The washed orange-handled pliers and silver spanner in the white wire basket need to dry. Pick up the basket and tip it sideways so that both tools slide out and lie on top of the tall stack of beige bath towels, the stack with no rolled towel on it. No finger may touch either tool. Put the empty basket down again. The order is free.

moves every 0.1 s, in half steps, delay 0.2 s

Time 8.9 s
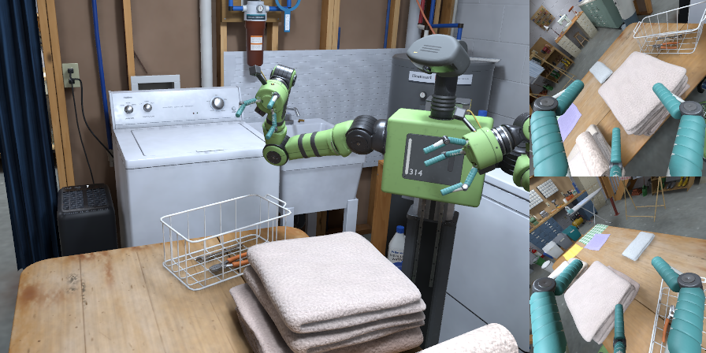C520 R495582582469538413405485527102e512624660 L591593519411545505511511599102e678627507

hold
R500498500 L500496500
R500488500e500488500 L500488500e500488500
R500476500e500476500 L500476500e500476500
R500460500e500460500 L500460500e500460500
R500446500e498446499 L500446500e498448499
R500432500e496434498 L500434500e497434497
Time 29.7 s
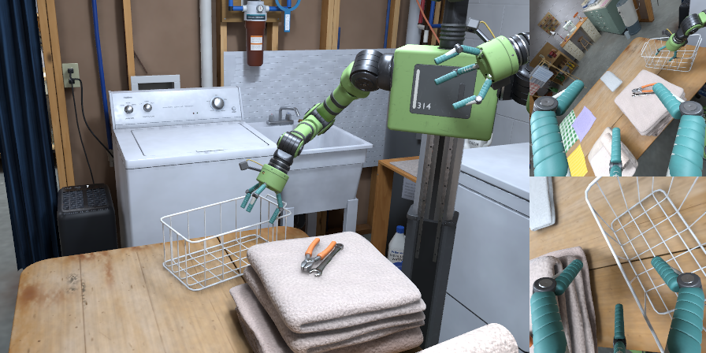C520 R493651592455583466440500580101e546601675 L591546519411545505511511599102e678579507

R510472507
hold
hold
hold
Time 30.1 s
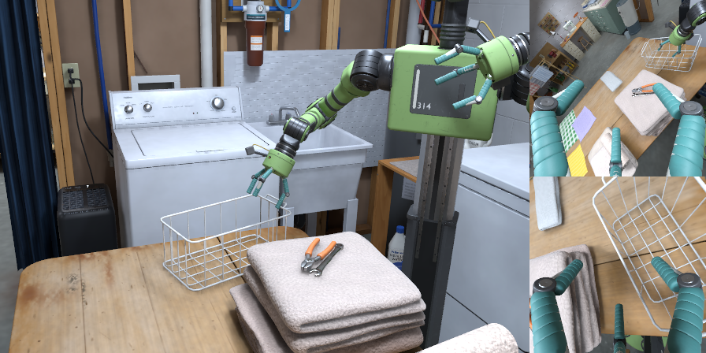C520 R497643595455583466440500580101e548597679 L591546519411545505511511599102e678579507

hold
hold
hold
hold
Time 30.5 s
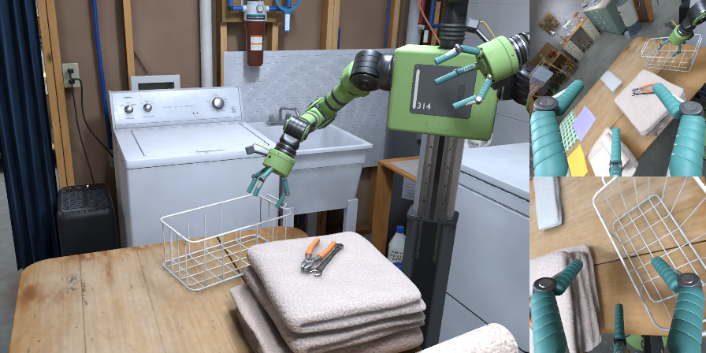C520 R497642595455583466440500580101e548597679 L591546519411545505511511599102e678579507

hold
hold
hold
hold
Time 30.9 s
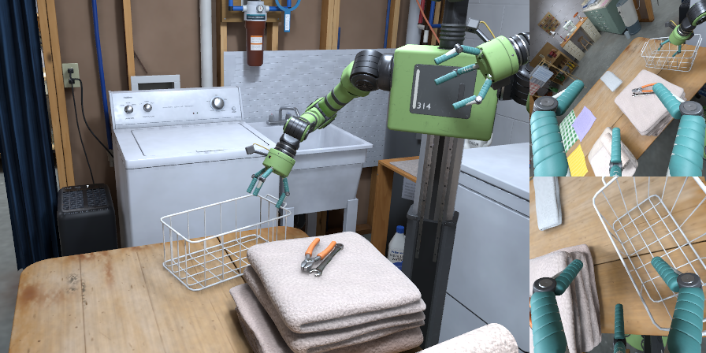C520 R497642595455583466440500580101e548597679 L591546519411545505511511599102e678579507

done
